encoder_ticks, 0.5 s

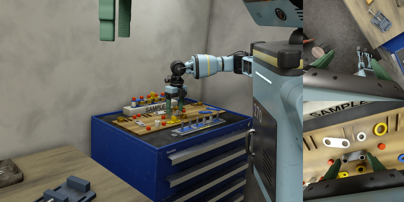R joints 87 89 -86 97 -91 82 -131, 349 -570 1001, 0 0 -100, -66 -75 0, 78. L joints -19 146 40 67 135 -106 16, 440 362 1399, 0 0 -100, 0 -100 0, 110. Torso joints 515. Base. Camera 331 850 1418, 9 -96 -26, -99 -11 6
3033,3059,1065,3152,1010,2982,562,78,1833,3707,2508,2806,3589,841,2234,110,515,0,0,2048

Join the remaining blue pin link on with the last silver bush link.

3023,3056,1059,3149,1007,2968,562,56,1833,3708,2508,2806,3589,841,2234,110,515,0,0,2048
